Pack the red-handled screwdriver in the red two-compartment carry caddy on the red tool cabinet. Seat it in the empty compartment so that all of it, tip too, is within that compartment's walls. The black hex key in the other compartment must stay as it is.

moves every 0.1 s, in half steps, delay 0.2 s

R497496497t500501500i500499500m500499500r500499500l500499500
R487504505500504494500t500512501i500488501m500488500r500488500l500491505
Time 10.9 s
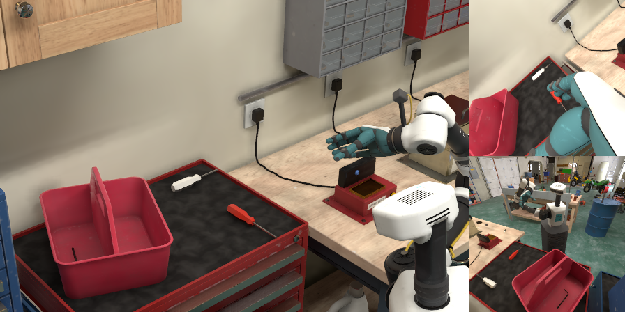C530 R564723643408539491500522598096t515488623i521606624m504606625r487607622l472604602e656751654

R471516516498510484500t500512501i500486501l500492504
R454528528498516476500t500514501i500487500m500488500r500489500
R442536538498520470500t500512500i500489500m500488500r500488500l501489503
R436542544498522468500t500506500i500495500m500489500r500490500l500494502
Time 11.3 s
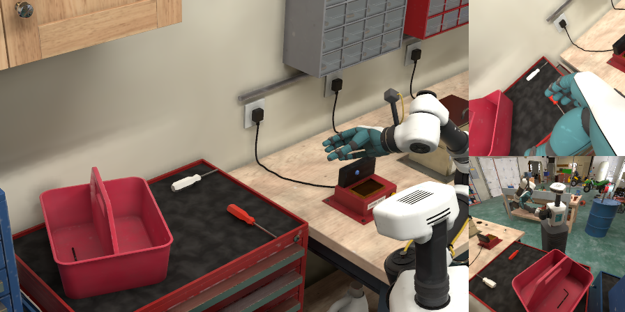C530 R561726645411545495505523597080t515499624i521593625m504595625r487595622l472596607e655749654

R433546547496522466500t500505500i500496500m500495500r500496500l500495501
R435548548496522466500t500503500m500500499r500498500l499500499
R436550550496522466500t500512500i500494500m500499500l499502499
R436554553498524468500t500503500i500497500m500498500l499503498
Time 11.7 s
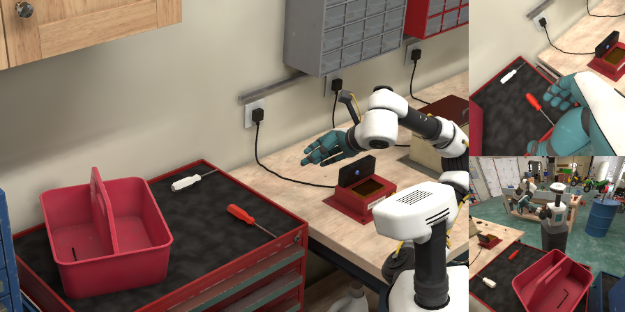C530 R548736656423564505525521594061t515509624i521585625m504585625r488586622l474583611e645736654

R435558554498524468500t500509499i500494500m500495500r500499500l499503498
R436562555498524468500t500495500i500502500m500499500
R438566557499524466500i500503500m500501500
R439568558501524467500
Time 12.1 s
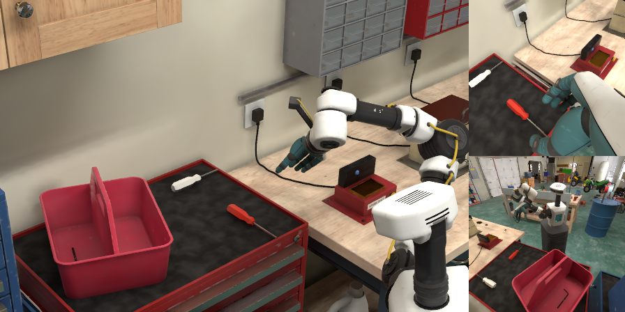C530 R536749667443581515544516588048t515517624i521579625m504582625r488584622l473582611e630724654

R441572560501524470500
R442574561501524470500
R445576561501522470500
R446578559503522470500
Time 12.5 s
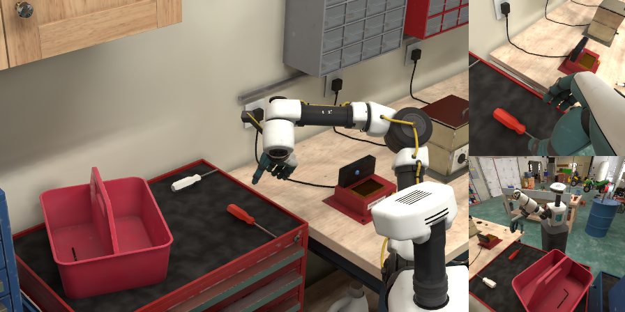C530 R523766682468592523563502578057t515511625i521583625m504583625r488584622l473582611e601716652

R448582558503524470500
R457576548504522473500
R470564535504518479500
R486538517504510487500
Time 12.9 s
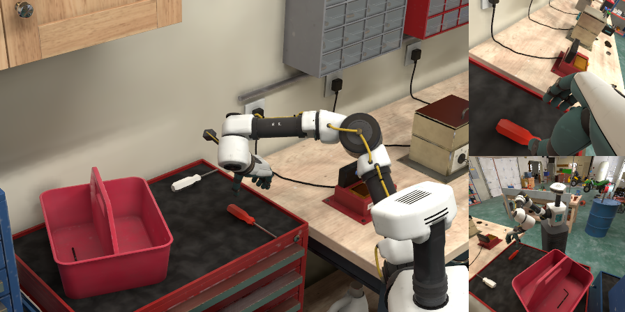C530 R514781693490596527573489568057t515511625i521583625m504583625r488584622l473582611e580718650

R497514503
R503498497500502500500
hold
R501496499500500500500
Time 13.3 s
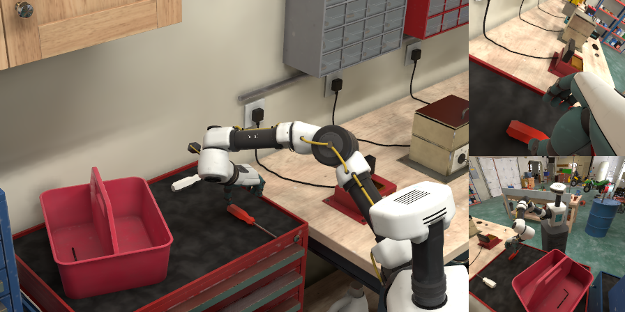C530 R511789697500596528576481563057t515511625i521583625m504583625r488584622l473582611e566724648

R501504499t500505500i500495500m500495500r500495500l499504498
R501530499l499504498
R504554498t500505500i500495500m500495500r500495500l499504498
R503562500t500504500i500495500m500495500r500495500l499503498
